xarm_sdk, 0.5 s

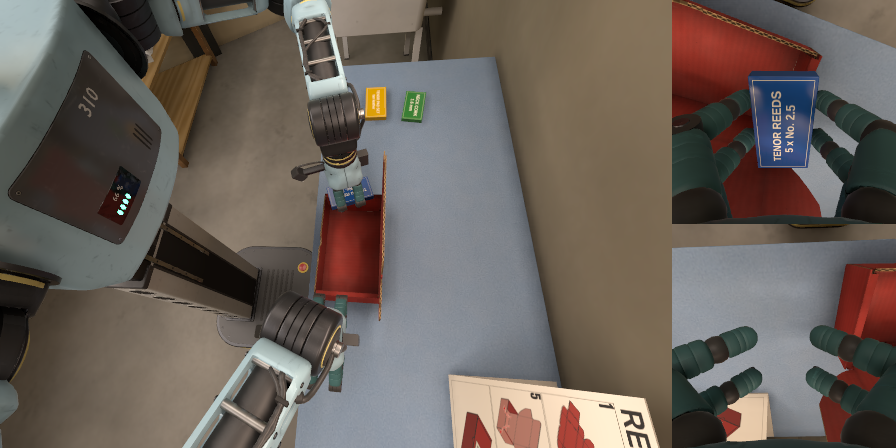R 383 -194 131, 0 0 -100, 2 100 0, 34, tips 19 -25 109, 19 25 110, -19 25 110, -19 -25 109. L 392 103 111, -1 0 -100, -30 95 0, 44, tips 19 30 131, 19 -31 131, -19 -31 131, -19 30 131. Base. Camera 458 -211 682, -13 39 -91, 99 6 -12
right.set_servo_cartesian([382.8, -194.3, 130.6, -179.8, 0.2, 178.8])
right.set_gripper_position(258)
right.move_thumb(18.6, -25.1, 109.3)
right.move_index(18.6, 25.0, 110.1)
right.move_middle(-18.6, 24.8, 109.9)
right.move_ring(-18.6, -25.0, 109.3)
left.set_servo_cartesian([392.5, 102.7, 111.4, 179.8, -0.3, -162.6])
left.set_gripper_position(338)
left.move_thumb(18.5, 29.7, 130.8)
left.move_index(18.6, -30.8, 131.0)
left.move_middle(-18.6, -30.9, 130.7)
left.move_ring(-18.6, 29.9, 130.9)
base.move(0.0, 0.0, 0.0)

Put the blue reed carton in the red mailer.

right.set_servo_cartesian([382.9, -195.7, 130.3, -180.0, 0.2, 178.8])
right.set_gripper_position(261)
right.move_thumb(18.5, -25.2, 109.4)
right.move_index(18.6, 24.9, 110.2)
right.move_middle(-18.6, 25.2, 110.4)
right.move_ring(-18.6, -25.0, 109.4)
left.set_servo_cartesian([398.3, 18.7, 115.5, 179.9, -0.1, -181.4])
left.set_gripper_position(226)
left.move_thumb(18.5, 21.4, 129.5)
left.move_index(18.6, -16.9, 127.7)
left.move_middle(-18.6, -17.8, 128.0)
left.move_ring(-18.6, 16.9, 128.1)
base.move(0.1, 0.0, 0.0)
